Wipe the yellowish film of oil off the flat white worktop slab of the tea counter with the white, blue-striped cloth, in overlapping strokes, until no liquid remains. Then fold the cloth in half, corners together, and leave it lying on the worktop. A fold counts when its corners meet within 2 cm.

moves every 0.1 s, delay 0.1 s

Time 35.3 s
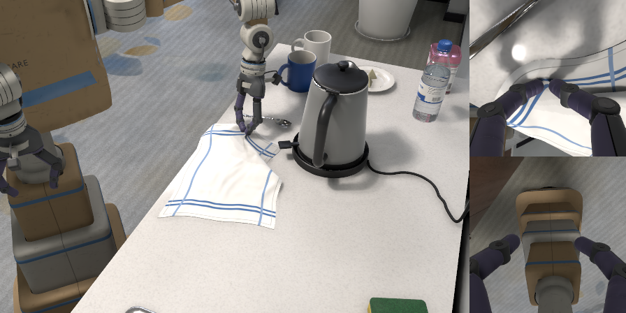C540 R395666425499600500404500472059t500462646i500537647e347572413 L504686496489597476556486418006t500509646i500487647e488605560

L492506509t500496498i500507498
L479506514t500490496i500518494
L475503514t500485493i500521490
L484502510t500484492i500519490
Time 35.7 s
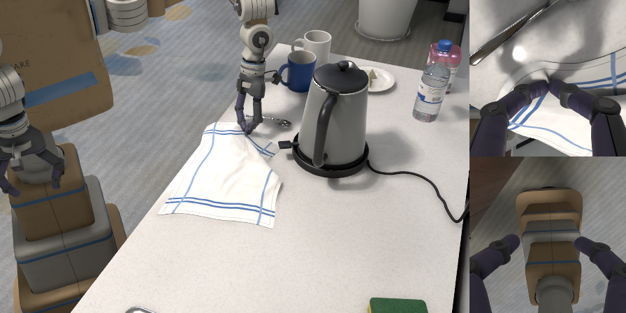C540 R396666425499600500404499472059t500462646i500537647e347572413 L501687499490597476556486418000t500509645i500495644e487604561

L504502502t500486493i500515492
L517502497t500488495i500511495
L521502495t500491496i500509496
L516502496t500493497i500508496
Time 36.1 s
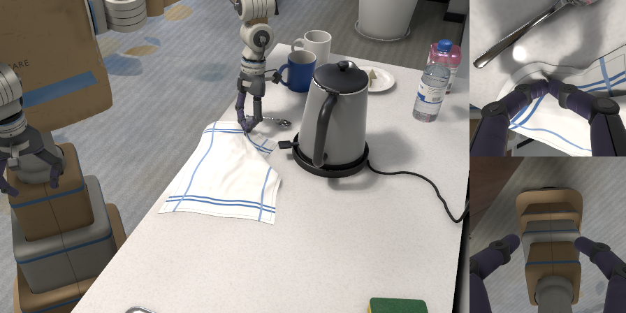C540 R395666425499600500404500472059t500462646i500537647e347572413 L503687500490597476555486418000t500507644i500495644e487604562

L509502498t500494498i500507497
L504502500t500495498i500507498
Lt500495498
hold
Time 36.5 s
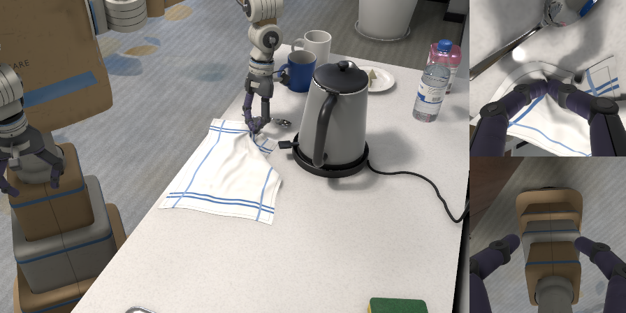C540 R395666425499600500404499472059t500462646i500537647e347572413 L508687498489597476555486418000t500506644i500494644e489604559

hold
Li500507498
L500496500
L500487501t500496498i500506498
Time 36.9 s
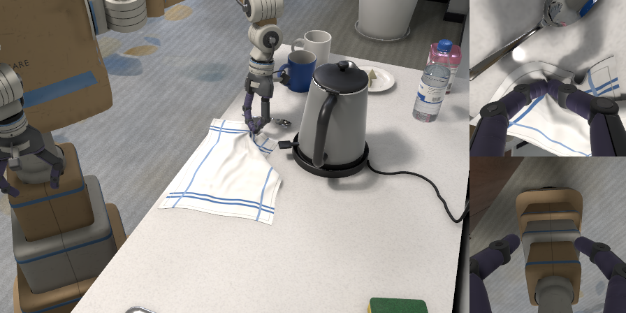C540 R395666425499600500404499472059t500462646i500537647e347572413 L508687498489597476555486418000t500506644i500494644e489604559

L497479498t500497499i500504499e499489501
L494477495t500500501i500499501e501486497
L489481483500499500500t500504502i500495503e506487492
L482490468499497501500i500496502e513494483
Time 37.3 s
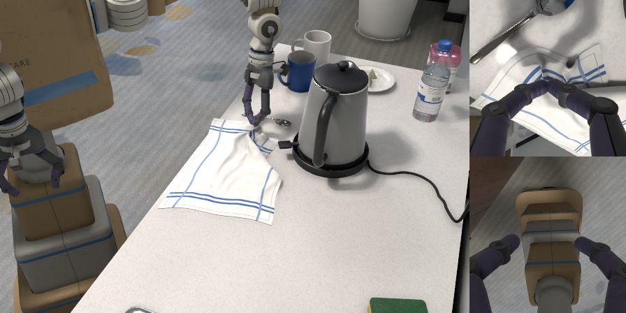C540 R395666425499600500404499472059t500462646i500537647e347571413 L507679496490597477556486418000t500507645i500493645e489600559

L477495459499496502500
L476496457499496502500
L477496458499496502500t500501500
L477496458499496502500
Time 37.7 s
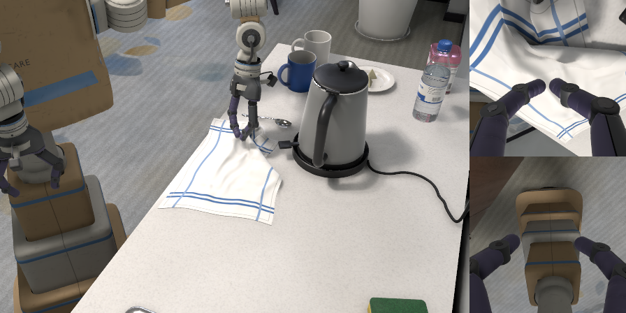C540 R396666425499600500404499472059t500462646i500537647e347571413 L498677478489596475561487422003t500510646i500490647e496601549

L478497458499496501500
L480500459498496501500
L482502458498496501500
L484504460499495500500
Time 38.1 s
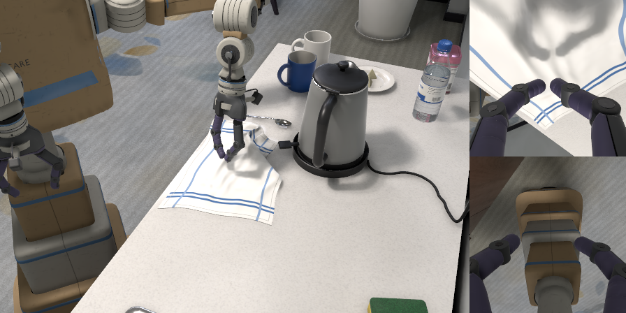C540 R395666425499600500404499472059t500462646i500537647e347571413 L489677459489596473566487426004t500511646i500490647e505607532

L485504460499495499500e507511453
L484504460499495500500e503506456
L488503470499496500500e501500469
L494501487e500499485
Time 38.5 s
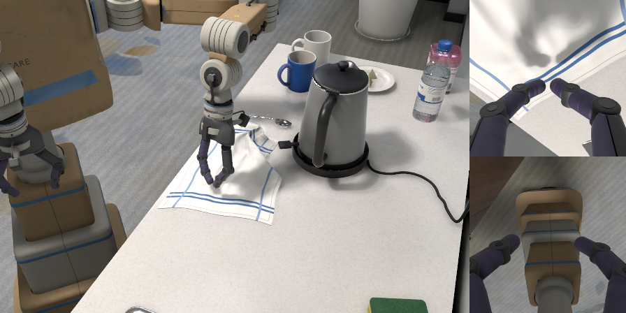C540 R395666425499600500404499472059t500462646i500537647e347571413 L483679441490595472571487431004t500511646i500490647e508612511

hold
hold
hold
hold
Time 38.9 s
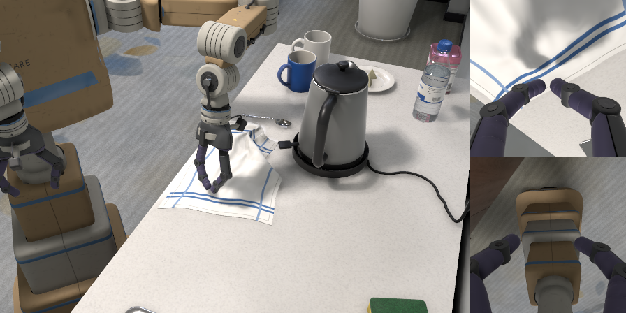C540 R395666425499600500404499472059t500462646i500537647e347571413 L483680440491595471572486432004t500511646i500490647e508612508

hold
L499498500
hold
hold
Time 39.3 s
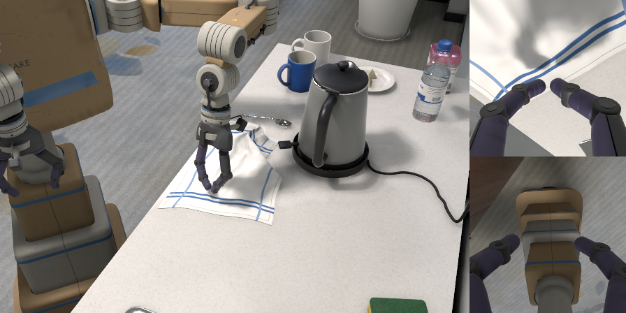C540 R395666425499600500404499472059t500462646i500537647e347571413 L483680439491595471572486432004t500511646i500490647e508612508

hold
L499507501
L499514501e500502501
L499514501e500501501
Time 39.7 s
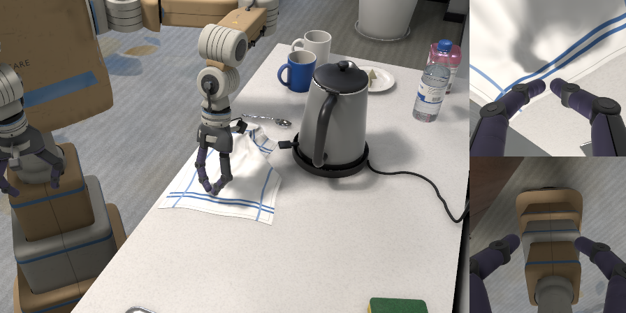C540 R395666425499600500404499472059t500462646i500537647e347571413 L483682439491595471572486432004t500511646i500490647e508612508

L499511501
L498507501
L498504500
L498504496
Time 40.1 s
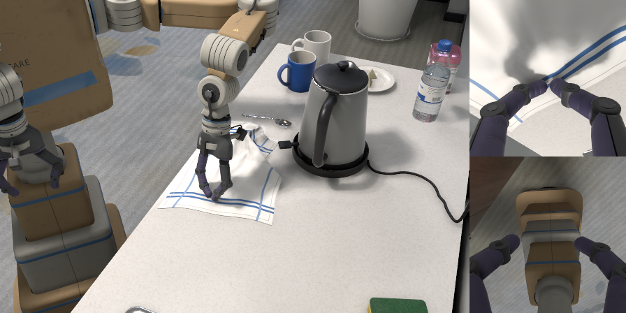C540 R395666425499600500404500472059t500462646i500537647e347571413 L483686440491595471572486432002t500511646i500492645e508613508

L497503490i500496502
L495502482i500495503
L493502475500499500500i500494504
L491502472i500493504
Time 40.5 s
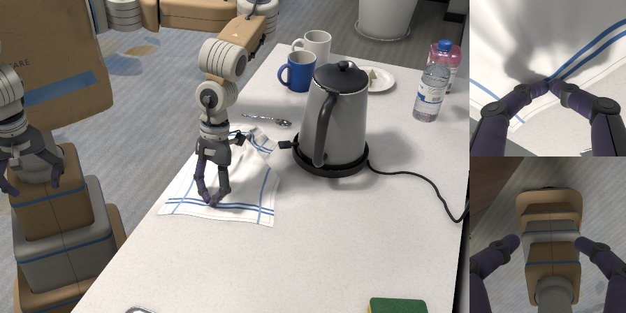C540 R395666425499600500404499472059t500462646i500537647e347571413 L482686434491595471572486432000t500509645i500494644e507614504

L491502473t500502501i500492504
L492503472499499500500
L492503471i500493504e492500472
L493504471i500495504e492495474
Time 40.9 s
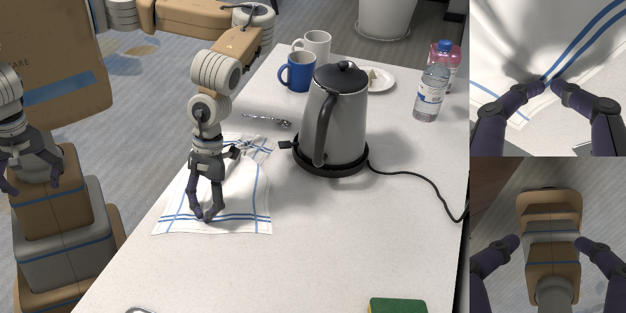C540 R395666425499600500404499472059t500462646i500537647e347571413 L479686422491595471573487432005t500511646i500489645e505615492

L493504470499499500500t500499500i500497504
R499499500 L494505470499498499500
L493506470i500502503
L493507469499499499500i500505502
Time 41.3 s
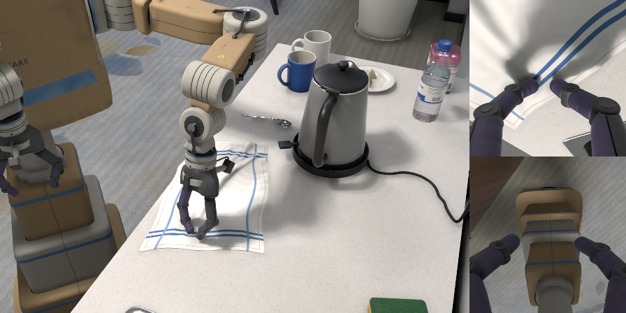C540 R395666425499600500404499472059t500462646i500537647e347572413 L476685412490595472573488433011t500510646i500482648e501612480

L494508469i500508501
L495509469498498499500i500511500
L495510468i500515498
L495510467i500519497
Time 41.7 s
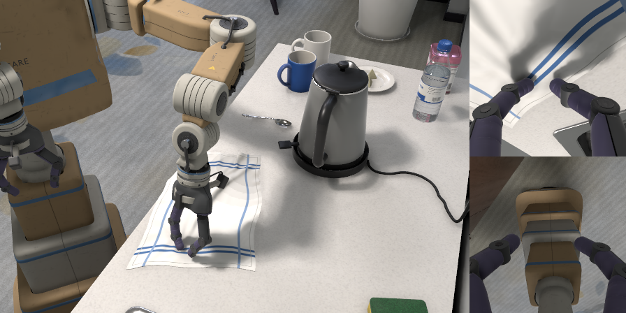C540 R395666426499600500404499472059t500462646i500537647e347572413 L473684400489596473574490433017t500510646i500476651e495612469

L495511467498498497500i500523495
L496511470i500527493
L499511474497498497500i500531491
L501511480i500535490
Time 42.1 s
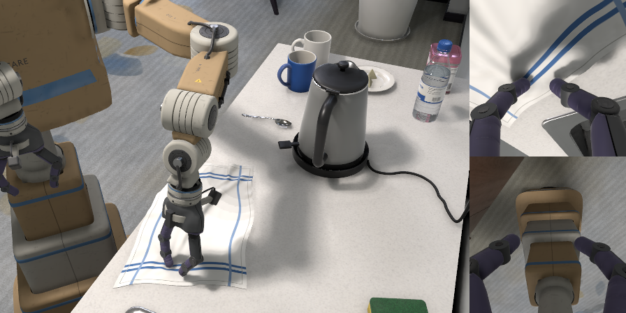C540 R395666426499600500404500472059t500462646i500537647e347572413 L469684389488596474574491433021t500510646i500472651e487611459

L503511486i500538488
L505511490496498496500i500542485
Li500544483
Li500547481
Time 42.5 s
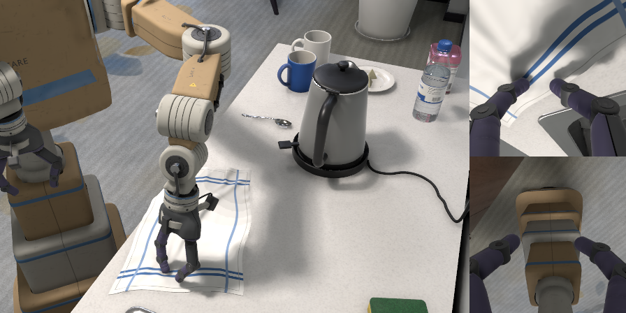C540 R395666426500600500404500472059t500462646i500537647e347572413 L468684387488596474574491434021t500510646i500472651e484610456

Li500549478
R502500497499499499500 L507510492t500507500i500544479
R506500495496495495500 L507505492t500519500i500534482
R510498494494490492500 L501493497t500521500i500482502
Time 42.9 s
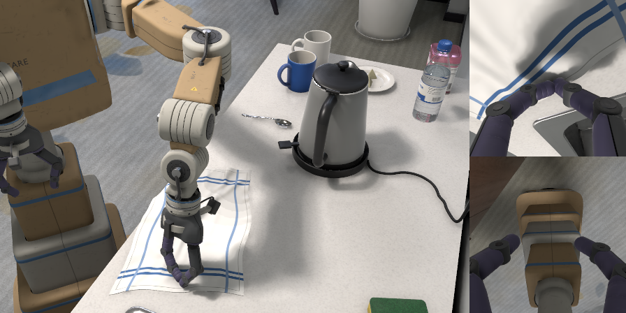C540 R396666425501600499405501470059t500462646i500537647e347571413 L470686385490596472575489435000t500515646i500504639e484611456

R509497496492488490500 L498486502t500523499i500465509
R508498497491487489500 L497482504499501498500t500513499i500461510
R510499495491487489500 L500480505500506496500t500505499i500474504e498485500
R511499493492488490500 L503480505500510493500t500499500i500486501e498478500
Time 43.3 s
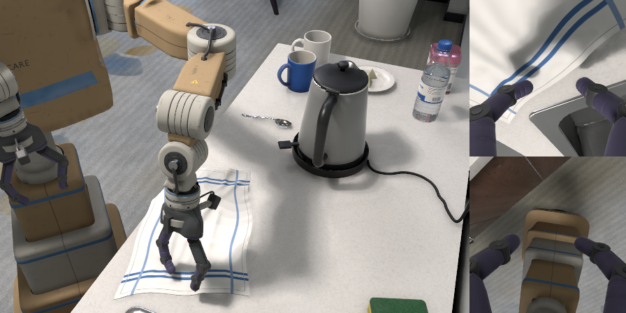C540 R402666422517598489413510452059t500462646i500537647e345569413 L471681385492595471574486434051t500539646i500472646e485609457

R511499493492488490500 L506481507501512492500e498478500
R510500492492488489500 L508483510502512491500e498479501
R510500493492487489500 L510488513503512492500e498481501
R510500493492487490500 L512493517506511492500e497483501
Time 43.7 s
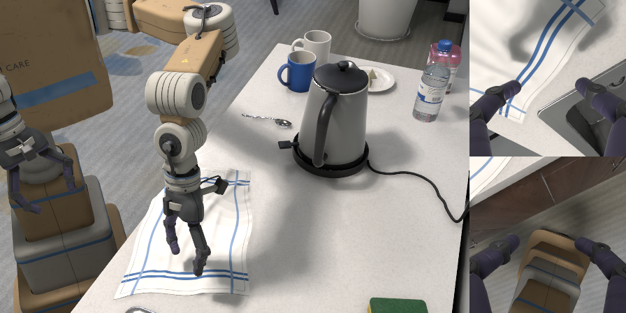C540 R407666418532593483423515437059t500462646i500537647e343569411 L474674387498596473560479423058t500538646i500463646e485599458

R511499493492488490500 L514496519507511492500e496485500
R512500493492488489500 L515498520507511492500e497487501
R514501495492488489500 L515499520507511492500e497488501
R517502497491487489500 L515499520507511492500e497488501
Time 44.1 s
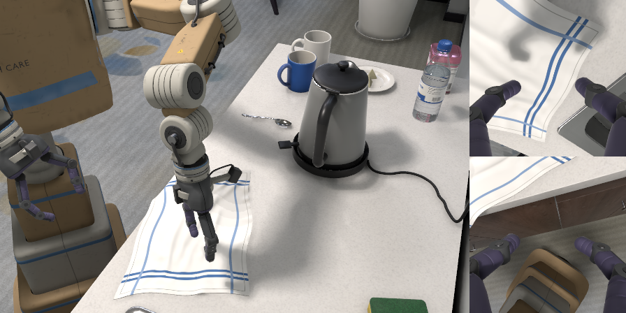C540 R414666414552583480442517420059t500462646i500537647e341572408 L481673396506598483541482411059t500538646i500463646e485592460

R522503500491488489500 L515499520507511492500e498490502
R527506502491488490500 L515499520507511492500
R531508505491488490500 L515499520507511493500
R535508507491488489500e510533492 L515499520507512492500
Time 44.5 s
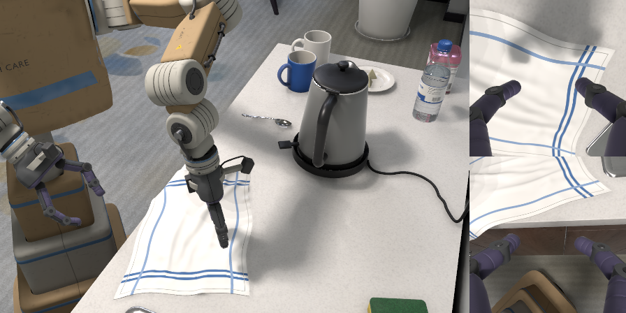C540 R426668414567571481460513409059t500462646i500537647e343579405 L489673405516598491523487404059t500538646i500463646e485588462

R535508507491487489500e507539490 L515499520506512492500
R535508507491487489500e506540492 L514498520506511492500
R535509507492488489500e506541495 L514499521507511492500
R533508507492489490500 L514499519507510492500
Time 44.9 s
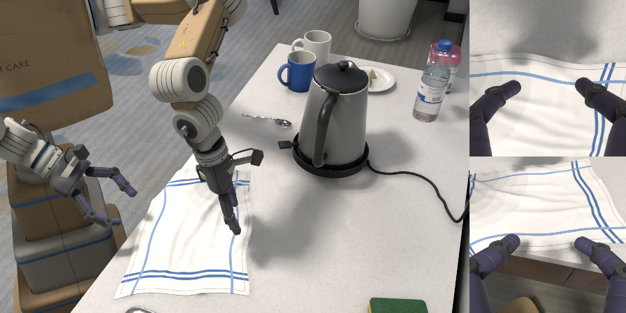C540 R442672417580558486480504402059t500462646i500537647e347594402 L496673414526597497504495400059t500538646i500463646e487586464

R519504505495493493500 L508499512504506496500
R505500503
R499499502500499499500
hold
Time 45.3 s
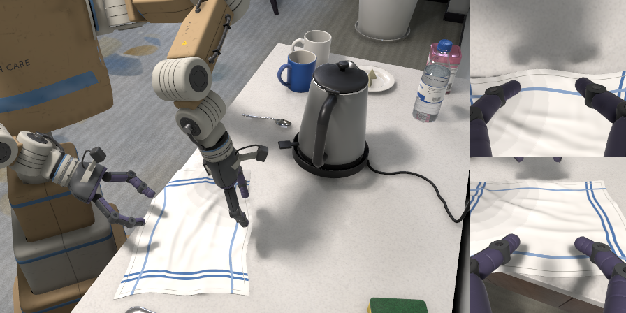C540 R450674419586551489488500401059t500462646i500537647e350603403 L500673418530595499497500400059t500538646i500463646e488585466

R499501500 L498500501
R499511498500498499500 L498512501500499499500
R498522497500496499500 L497523502500498499500
R498523497500497500500 L497523502500498500500
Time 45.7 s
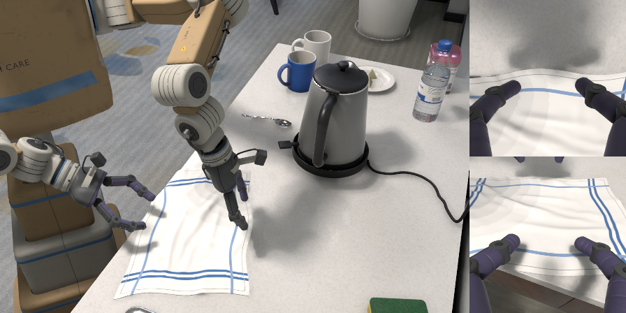C540 R450678418586550491490500401059t500462646i500537647e350605402 L500677418531595500498500400059t500538646i500463646e488586465

R498518498500498500500e499521499 L498518502
R498514500e496520498 L498513502
R498510501e497517499 L498510501
R499504501e499510500 L498505501
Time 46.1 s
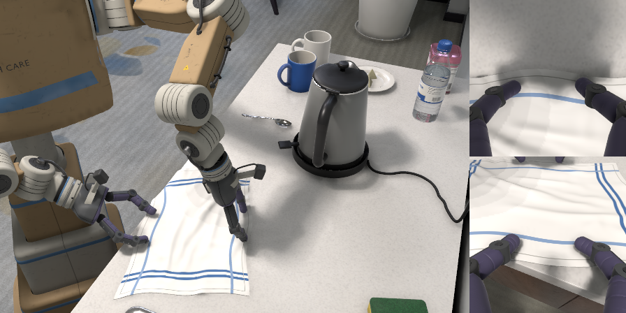C540 R450686417586550494493500400059t500462646i500537647e349613402 L499686418531595500499501400059t500538646i500463646e488592463

R499501501
hold
hold
R499500500 Lt500501501
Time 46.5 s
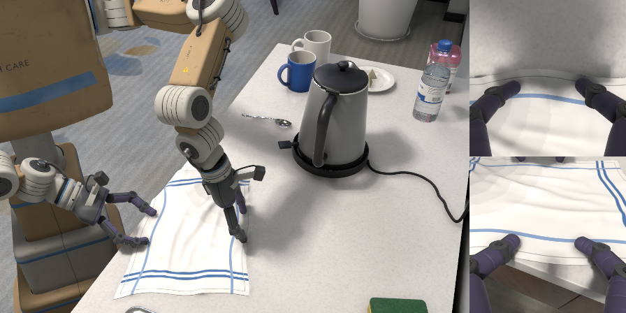C540 R450687418586550494493500400059t500462646i500537647e349615402 L499686418531595500499500400059t500538646i500463646e488592463

R499501500i500501500 Li500499501
hold
hold
Rt500505500i500495500 Lt500495500i500505501
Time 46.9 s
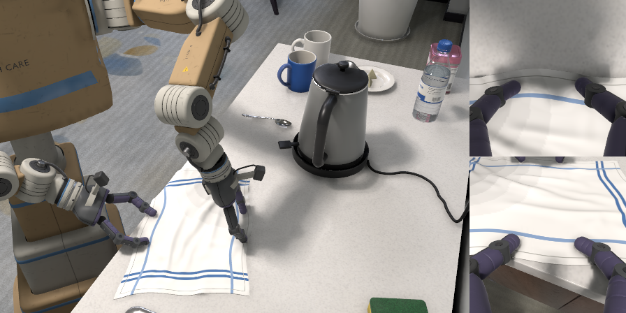C540 R450687417586550494493500400059t500462646i500537646e349616402 L499686418531595500499500400059t500538646i500463646e488592463

Li500505500
Lt500495500
Rt500505500i500495500 Lt500495500
Rt500505500i500495500 Lt500495500i500505500
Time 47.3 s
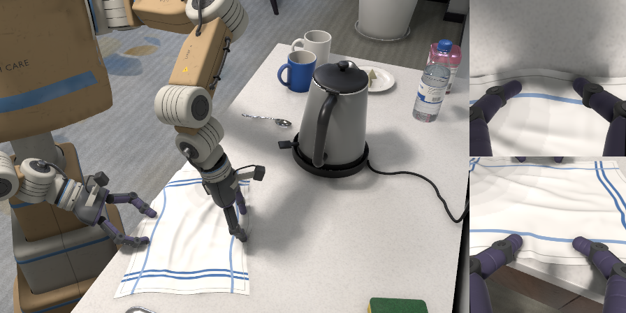C540 R450687417587550494493500400053t500465646i500535647e349616402 L499686418531595500499500400054t500535646i500464646e488592463

Rt500505500i500495500 Lt500494500i500505500
R498501501t500505500i500495500
Rt500505500i500495500 Lt500494499i500505500
Rt500505500i500495500 Lt500494499i500505500
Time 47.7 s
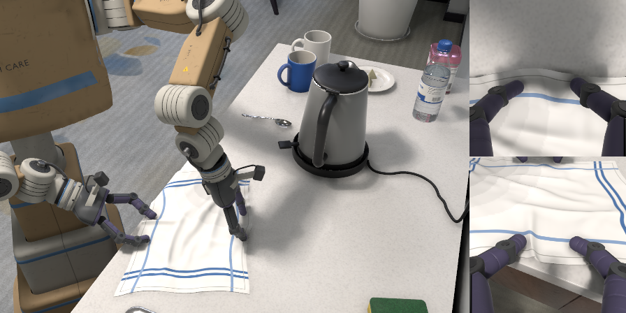C540 R450687417587550494493500400045t500469646i500531647e349616402 L499686418531595500499500400049t500532646i500466646e488592463

Rt500505500i500495500 Lt500494500
Rt500506500i500495500 Li500500501
Rt500506500i500495500 Lt500495500i500499500
Rt500506500i500495500 Lt500495500i500499500
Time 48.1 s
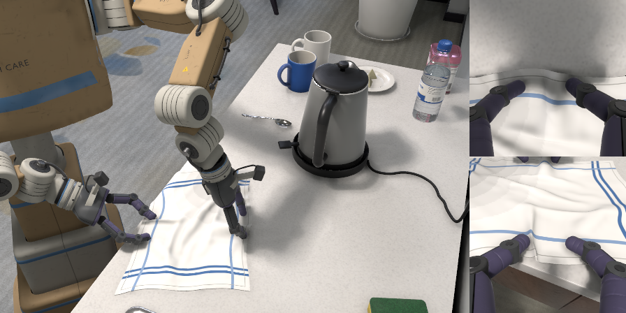C540 R450687418587550494493500400037t500473647i500526647e349616402 L499686418531595500499500400043t500527646i500468647e488592463

Rt500507500i500494500 Lt500494500
Rt500507499i500494500
Rt500508499i500494500 Lt500494499
Rt500508499i500494500 Lt500494499
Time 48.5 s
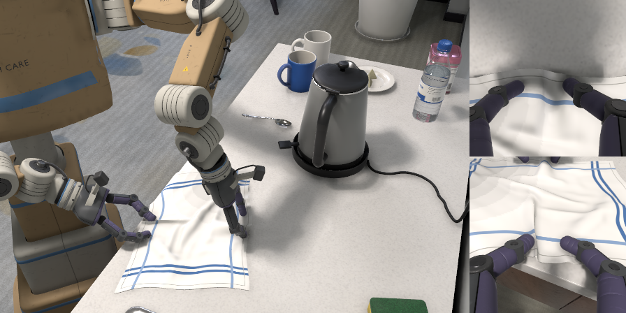C540 R450687418587550494493501400027t500477647i500521647e349616402 L499686418531595499499499400041t500525647i500467646e488592463

Ri500494499 Lt500494500
Rt500506499i500494499 L499501502
Rt500506500i500494500 Lt500495500
Rt500506499i500495500 Lt500494500
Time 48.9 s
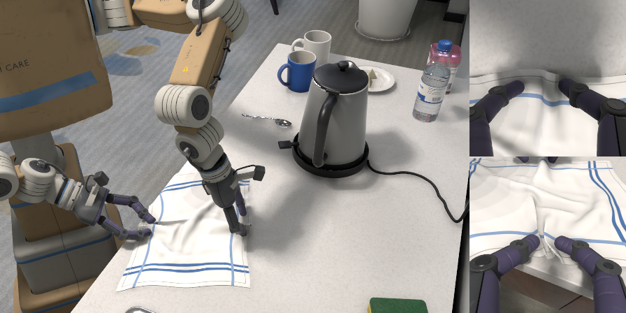C540 R450687418587550494493501400014t500484647i500514646e349616402 L499686418531595499499500400036t500520646i500467646e488592463

Rt500507499i500495500
Rt500507499i500495500 Lt500494500
Ri500495500 Lt500494499
Rt500506500i500494500 Lt500494499
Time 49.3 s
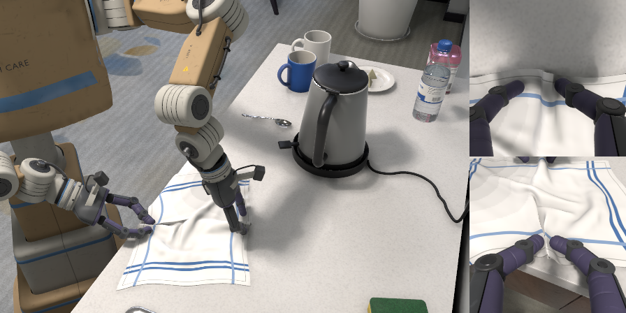C540 R450687418587550494493501400004t500489647i500509647e349616402 L499686418531595499499499400031t500515646i500467646e488592463

Rt500507499i500494499 Lt500495500
Rt500508499i500493499 Lt500496500
Rt500505498i500494498 Lt500496500
Rt500513494i500483492 Lt500495500
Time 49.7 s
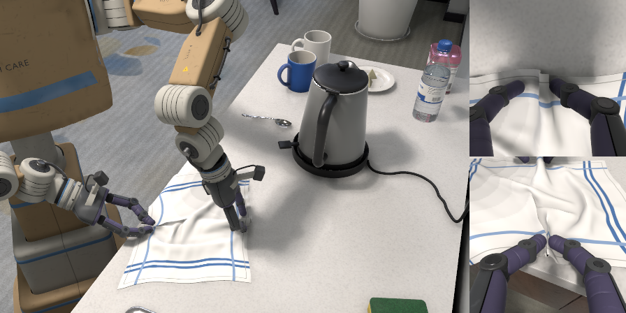C540 R450687418587550494493501400001t500491648i500508649e349616402 L499686418531595499499500400026t500509646i500467646e488592463

Rt500522489i500470483 Lt500495500
Rt500528484i500463475 Lt500495500
Lt500495500
Lt500497498i500506499
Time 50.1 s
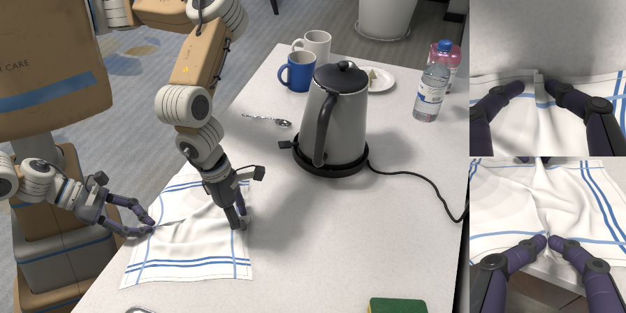C540 R450687418587550494493501400000t500491647i500507648e349616402 L499686418531595499499500400021t500505646i500467646e488592463

Lt500489494i500521495
Lt500482489i500533489
Lt500482489i500532488
Lt500488494i500518494
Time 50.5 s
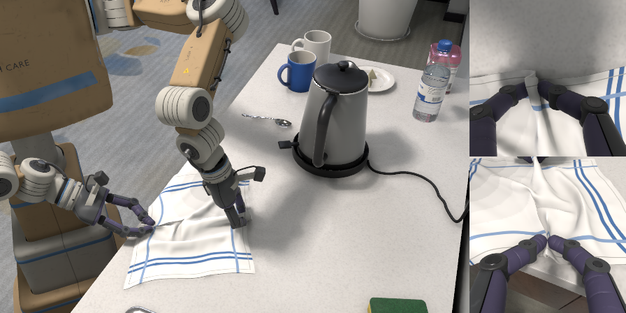C540 R450687418587550494493500400000t500491647i500507648e349616402 L499687419531595500499500400000t500496642i500480644e488593463

Lt500491496i500515496
Lt500495498i500509498
Lt500494497i500512497
Lt500491495i500515495
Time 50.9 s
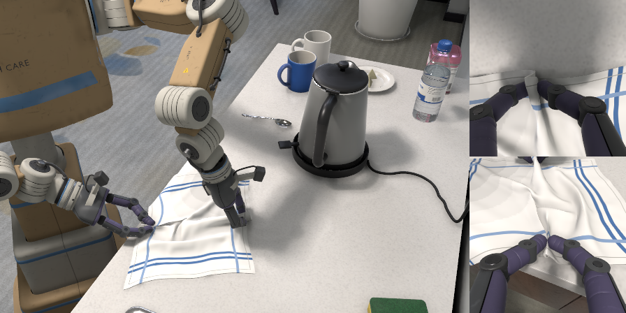C540 R450687418587550494493500400000t500491647i500507648e349616402 L499686418531595500499500400000t500496643i500479644e488593463

Lt500489494i500519493
Lt500487493i500522492
Lt500485491i500525490
Lt500483489i500529487
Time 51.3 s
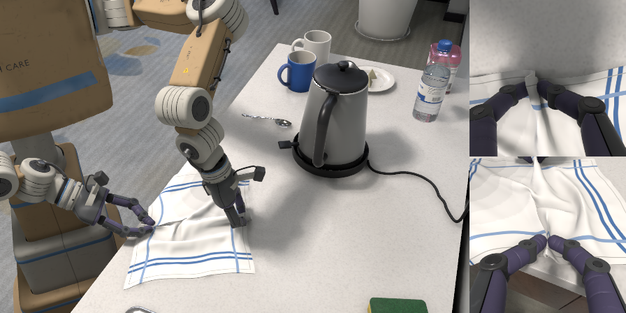C540 R450687418587550494493500400000t500491647i500507648e349616402 L499686418531595500499500400000t500495643i500479645e488593463

hold
hold
hold
hold
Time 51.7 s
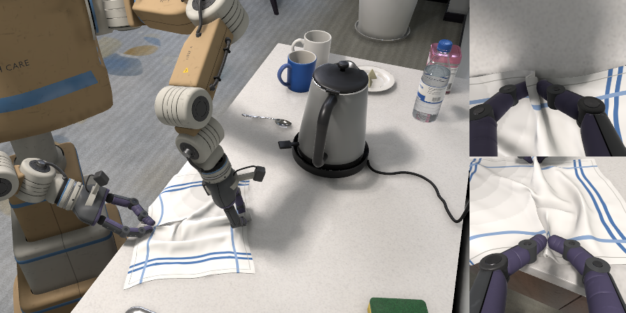C540 R450687418587550494493500400000t500491647i500507648e349616402 L499686418531595500499500400000t500495643i500479645e488593463

hold
hold
hold
Lt500488491i500526489
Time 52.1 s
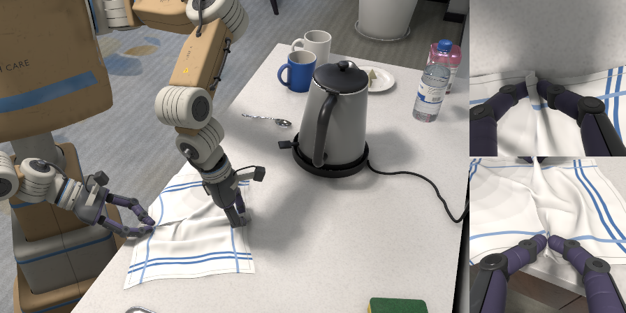C540 R450687418587550494493500400000t500491647i500507648e349616402 L499686418531595500499500400000t500495643i500479645e488593463

Lt500506499i500513496
Lt500522502i500498501
Lt500532503i500490502
Lt500531503i500486503
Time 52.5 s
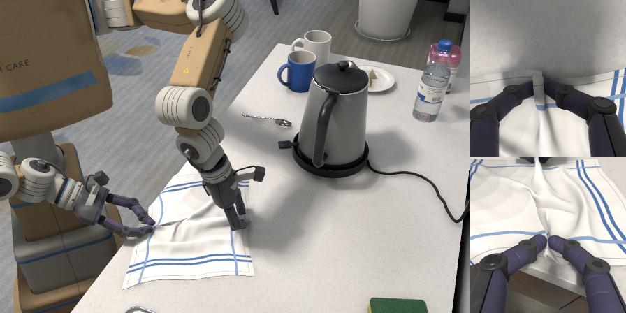C540 R450687418587550494493500400000t500491647i500507648e349616402 L499687419531595500499501400003t500503643i500484644e488593463

Lt500525501i500487502
Lt500517501i500490502
Lt500510500
Lt500497500i500504500
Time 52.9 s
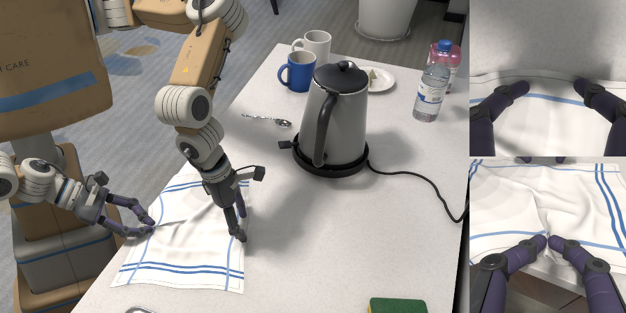C540 R450687418587550494493500400000t500491647i500507648e349616402 L499686418531595500499500400047t500536645i500473646e488593463

Lt500483498i500517496
L499499501t500474495i500529490
L499496501t500476494i500529488
L499493501t500507503i500483505
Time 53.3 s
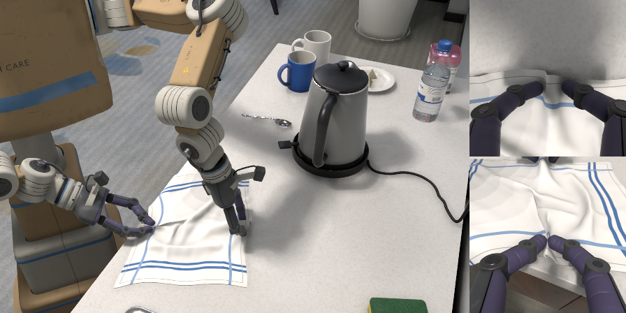C540 R450687418587550494493500400000t500491647i500507648e349616402 L499686418531595500499500400008t500518642i500493640e488593463

L499491501t500516505i500472509
L499493501t500516504i500472507
L498496501t500505501i500489501
Li500498500
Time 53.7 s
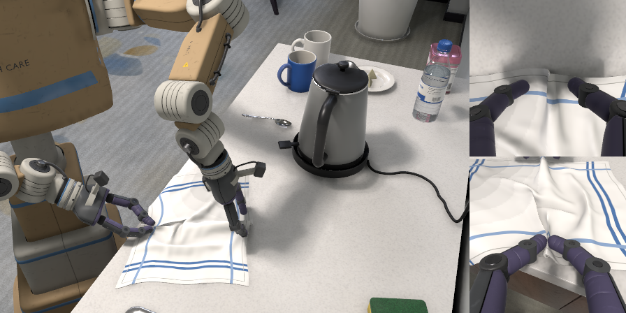C540 R450687418587550494493500400000t500491647i500507648e349616402 L499684418531595500499500400045t500531646i500470647e488591464

Lt500498500i500502500
Li500502500
L498498503
L497498506
